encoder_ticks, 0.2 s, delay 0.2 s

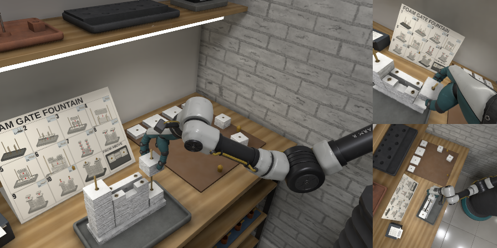R joints 43 5 73 -16 -81 51, 650 -325 993, 19 15 -97, 63 -78 0, 49, tips 16 14 125, 23 77 126, 6 77 125, -10 43 56, -22 42 51. Torso joints 390. Base. Camera 631 341 1575, -9 -82 -56, -100 7 6
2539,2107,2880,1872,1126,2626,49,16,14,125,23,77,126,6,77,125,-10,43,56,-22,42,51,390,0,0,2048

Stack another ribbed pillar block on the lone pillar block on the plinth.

2501,2105,2830,1864,1210,2654,34,16,35,121,22,67,124,6,66,123,-10,43,56,-22,42,51,390,0,0,2048
